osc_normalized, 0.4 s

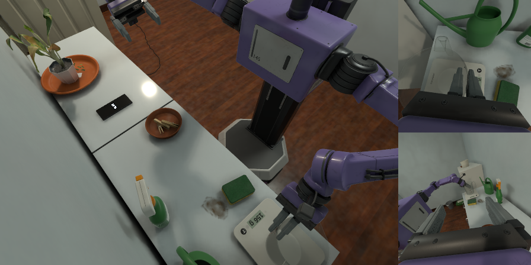R 480 -255 1204, 9 98 -15, 98 -11 -14, 94. L 558 382 978, 64 7 -77, -4 -99 -13, 13. Camera 740 315 1562, -33 -42 -85, -75 66 -3

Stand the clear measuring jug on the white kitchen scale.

[0.000, 0.000, 0.000, 0.000, 0.000, 0.000, -1.00, 0.000, 0.000, 0.000, 0.000, 0.000, 0.000, -0.05]
